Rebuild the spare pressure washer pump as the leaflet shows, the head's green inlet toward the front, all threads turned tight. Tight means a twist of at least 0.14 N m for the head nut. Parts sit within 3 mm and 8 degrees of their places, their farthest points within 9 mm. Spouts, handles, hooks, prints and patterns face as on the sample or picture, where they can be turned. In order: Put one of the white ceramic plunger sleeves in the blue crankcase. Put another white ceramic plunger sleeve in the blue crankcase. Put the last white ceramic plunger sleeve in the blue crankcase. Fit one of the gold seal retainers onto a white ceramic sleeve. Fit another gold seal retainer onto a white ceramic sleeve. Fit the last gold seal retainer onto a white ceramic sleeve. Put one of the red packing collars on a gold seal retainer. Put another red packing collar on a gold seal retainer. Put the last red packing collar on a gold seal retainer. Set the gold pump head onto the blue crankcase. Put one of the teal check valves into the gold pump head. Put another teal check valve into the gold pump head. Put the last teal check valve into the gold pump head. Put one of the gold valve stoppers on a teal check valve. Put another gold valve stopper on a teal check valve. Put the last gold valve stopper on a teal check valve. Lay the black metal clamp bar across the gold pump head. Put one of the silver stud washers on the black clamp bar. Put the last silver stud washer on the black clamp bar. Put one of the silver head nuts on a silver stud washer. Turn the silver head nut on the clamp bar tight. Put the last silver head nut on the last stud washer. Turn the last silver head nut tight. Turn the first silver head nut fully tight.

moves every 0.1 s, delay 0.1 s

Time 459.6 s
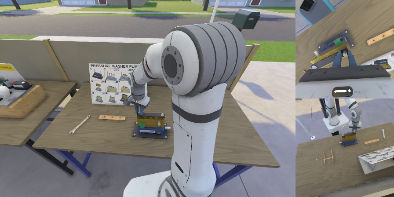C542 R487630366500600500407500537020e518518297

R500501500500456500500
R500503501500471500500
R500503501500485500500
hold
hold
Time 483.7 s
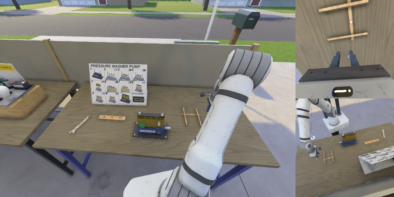C542 R609658387499600500514500599029e569542328

R531530506500496499500
R518526503
R507520501
R500510500
R499503500
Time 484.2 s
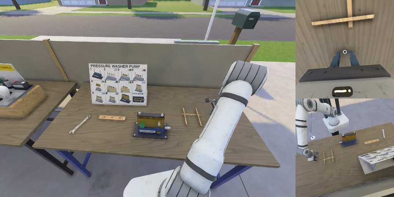C542 R618669389500600499510501599029e576550333

hold
hold
R500505501501502500500
R500509501501504500471
R500509500500503500500
R501504500
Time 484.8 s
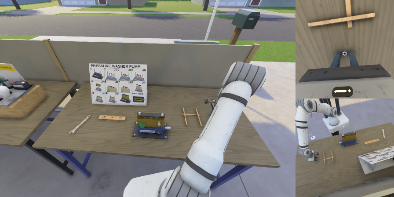C542 R618672389500600500514500599022e576551334

hold
hold
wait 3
R497490499500499500500
R493479498500497500500
R481467495500491500500
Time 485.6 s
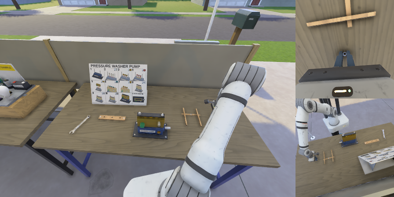C542 R617670389500600500513500599012e575549332

R469462492500486500500
R459461489500482500500
R456463488500480500500
R455467487499479501500
R454470488499478501500
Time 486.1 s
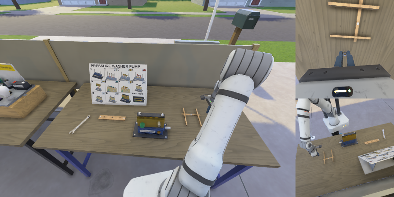C542 R600652384501600501486500599012e560534322

R454472488500478501500
R454472488500479500500
R455473487500480500500
R455475487500479500500
R455476488499479501500
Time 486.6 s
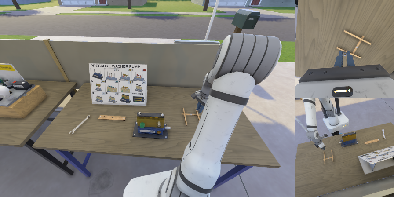C542 R577638378501600500451500587012e546523309

R454476488499479501500
R454477488500479501500
R454478487500479501500
R455480488500479501500
R455481488499479500500
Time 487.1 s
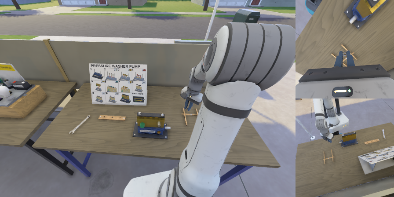C542 R555627372500600500423500564012e535517296

R454482488500479500500
R454483487500479501500
R455486488500479501500
R456490489499480501500
R461496490499482500500
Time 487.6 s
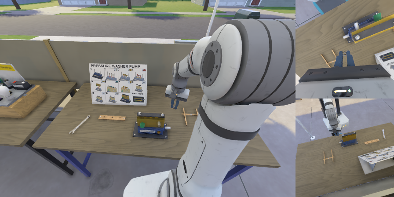C542 R534619367500600500406500535012e530515286

R469503491500486501500
R481510495500492501500
R491514498500496501500
R498511500
hold
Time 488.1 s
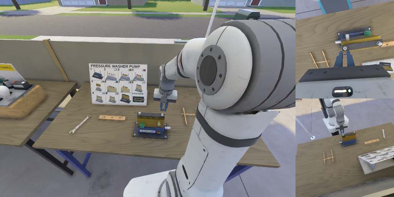C542 R521622363500600500401500514012e528515285

hold
hold
hold
R500507500
R500514499
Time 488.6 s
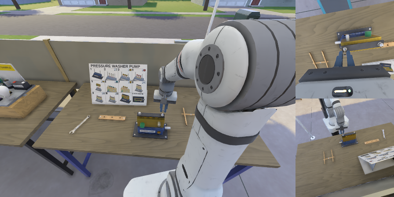C542 R521623363500600500401500515012e528515285

R500515499
R500511500
R500507500
R500507500
R500505500
